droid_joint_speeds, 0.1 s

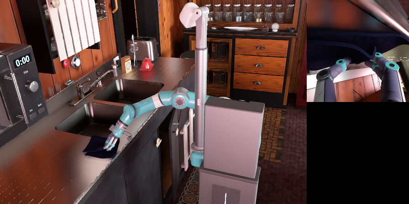R joints -104 69 46 32 38 -149, -185 617 931, -49 48 -72, -78 -61 13, 25, tips 0 -20 121, 10 19 122, -10 19 122. Torso joints 582. Camera -1278 -195 1839, 81 38 -45, 40 -91 -7

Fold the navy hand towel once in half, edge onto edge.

[0.02, 0.03, -0.08, -0.05, 0.05, 0.02, 0.75, 0.000, 0.030, -0.005, 0.000, -0.023, -0.002, 0.000, -0.023, -0.002, 0.000]
